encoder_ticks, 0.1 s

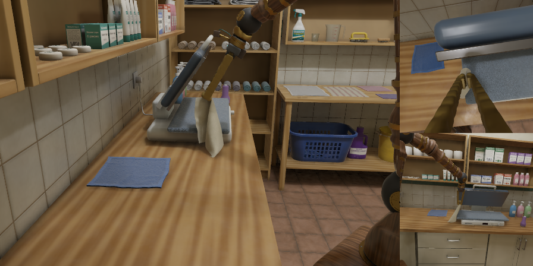R joints -1 6 112 29 44 -62, 755 126 1123, 33 34 -88, 71 -70 -1, 2. Camera -241 1030 1415, 72 -62 -32, -65 -76 0
2032,2120,3327,2377,2550,1348,2

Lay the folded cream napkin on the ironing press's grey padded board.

2061,2159,3299,2384,2550,1310,5
